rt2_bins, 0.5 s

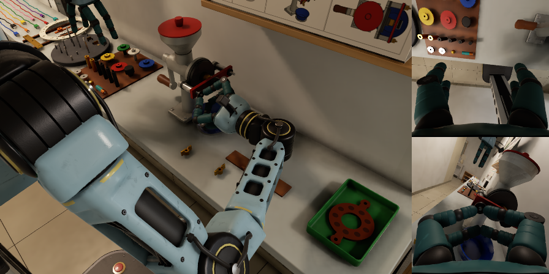R 443 -101 134, 11 99 0, 86 -10 50, 7, tips 19 -12 109, 19 12 108, -19 6 108, -19 -6 108. L 417 253 223, 0 0 -100, 0 -100 0, 112, tips 19 66 131, 19 -66 131, -19 -66 131, -19 66 131. Base. Camera -2 -539 595, 52 51 -69, 64 -76 -8

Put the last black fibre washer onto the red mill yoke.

0 130 139 128 128 128 128 255 128 127 129 128 130 130 128 130 129 128 126 129 128 128 128 128 128 128 0 128 128 128 128 128 128 128 128 128 128 128 128 128 128 128
